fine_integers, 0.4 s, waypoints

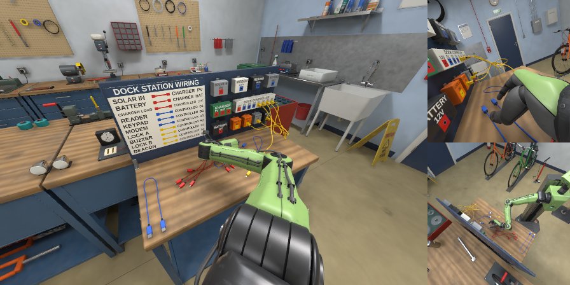R 337 -684 84, 29 -79 -54, -88 -45 19, 17, tips 15 24 124, 15 69 126, 6 44 74, -10 41 66. Base. Head -60 36. Camera 94 -76 546, 41 -70 -58, -86 -50 0
33717,-68392,8385,20290,-11081,9448,1735,1503,2425,12429,1500,6918,12561,643,4401,7407,-1003,4063,6555,0,0,0,-10440,6200

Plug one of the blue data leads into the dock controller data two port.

30334,-73320,5607,17849,-15132,8750,1755,1515,2410,12431,1488,6912,12523,636,4426,7357,-1001,4062,6500,-1,0,-1,-10434,6199
